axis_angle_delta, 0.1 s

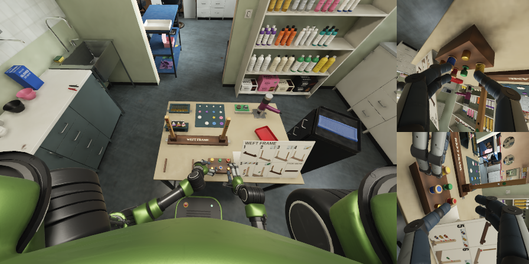R 317 -174 176, 85 18 -49, 51 -8 86, 45, tips 0 -32 146, 12 30 146, -12 30 146. L 352 -75 101, 33 -61 -72, 74 64 -20, 41, tips 0 29 145, 12 -29 147, -12 -29 147. Base. Camera 98 2 956, 51 2 -86, 4 -100 0

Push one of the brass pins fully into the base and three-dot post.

right position: -0.5 -0.2 0.0; rotation: -0.78 -0.03 0.63 6.4; thumb: 0.0 0.1 0.0; index: 0.0 0.0 0.0; middle: 0.0 0.0 0.0
left position: 0.0 -0.5 -0.8; rotation: -0.94 0.16 -0.29 1.7; gripper: 4.0; thumb: 0.0 0.0 0.0; index: 0.0 0.0 -0.1; middle: 0.0 0.0 -0.1
